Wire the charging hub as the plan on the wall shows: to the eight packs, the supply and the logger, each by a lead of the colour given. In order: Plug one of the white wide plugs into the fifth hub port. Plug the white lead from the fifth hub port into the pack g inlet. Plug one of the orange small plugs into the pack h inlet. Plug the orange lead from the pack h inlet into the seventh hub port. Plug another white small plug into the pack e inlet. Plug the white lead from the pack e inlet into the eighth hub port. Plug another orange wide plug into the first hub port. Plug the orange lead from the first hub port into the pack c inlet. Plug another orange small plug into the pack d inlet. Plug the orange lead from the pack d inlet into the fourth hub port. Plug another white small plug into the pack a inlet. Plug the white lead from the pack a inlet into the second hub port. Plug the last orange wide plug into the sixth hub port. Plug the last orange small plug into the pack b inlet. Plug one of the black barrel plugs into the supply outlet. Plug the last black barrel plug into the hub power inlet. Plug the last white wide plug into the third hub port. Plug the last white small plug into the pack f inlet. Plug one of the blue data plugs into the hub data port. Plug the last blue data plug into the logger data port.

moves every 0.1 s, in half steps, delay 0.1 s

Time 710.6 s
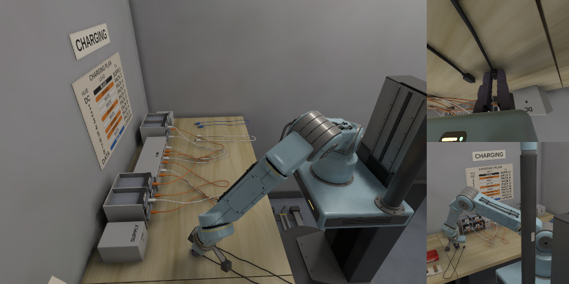C532 R479676364468593519451501413010e554575371

hold
R508480497
R511460494
R500450496500492500500
R479454498501482498500
R457470507501474498500
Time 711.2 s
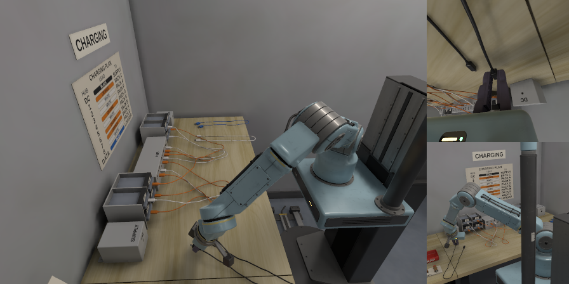C532 R480668363467593518455501411010e557570372

R441488514500468500500
R434500516499466502500
R434500516498468499500
R435500514498468499500
R437500514500468500500
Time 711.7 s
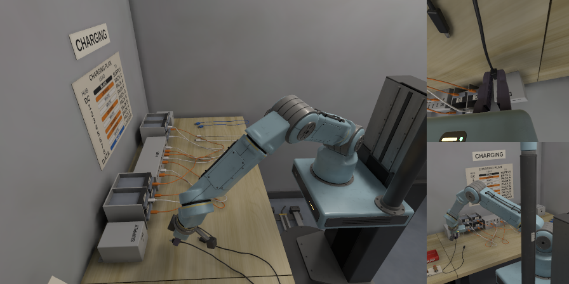C532 R462665367464593506486501401010e542571387

R442500512500474500500
R448502508500482500500
R454506504
R465506502499496502500
R480502501
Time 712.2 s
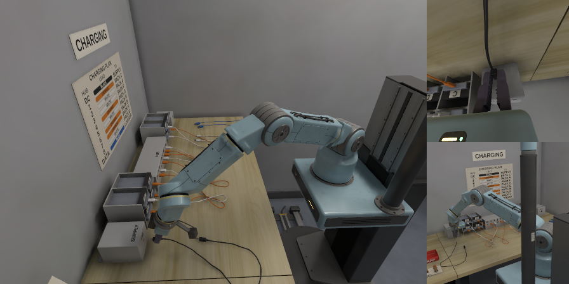C532 R448666369464593500502501400010e533580395

hold
hold
hold
R496500499
R493500497
R491502496
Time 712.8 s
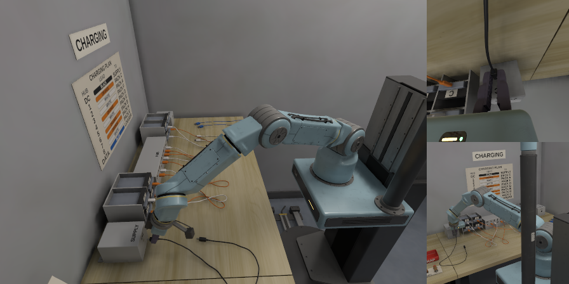C532 R447666368463593500502501400010e532581395

R492502499
R491500501
R489500500
R490500498
R490500498500500500500
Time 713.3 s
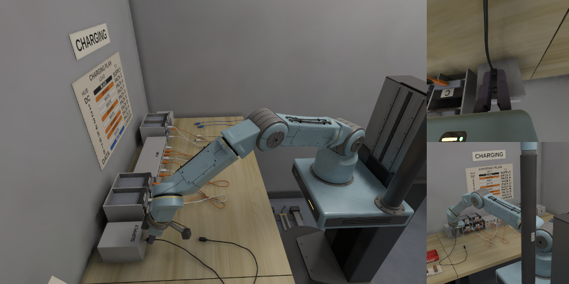C532 R444666368464593500502501400010e531583395

R487500499
R485500499
R484500498
R484500498
R485500499
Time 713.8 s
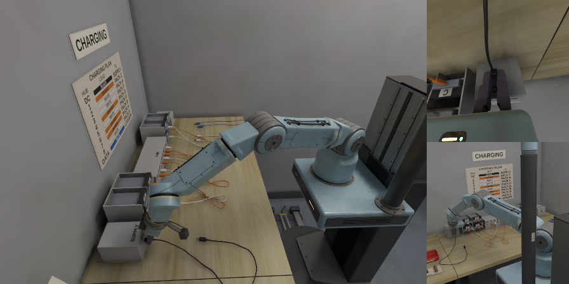C532 R443666368465594501501501400010e530586395

R488500498
R485500499
R484500498
R498502499499500502500
hold
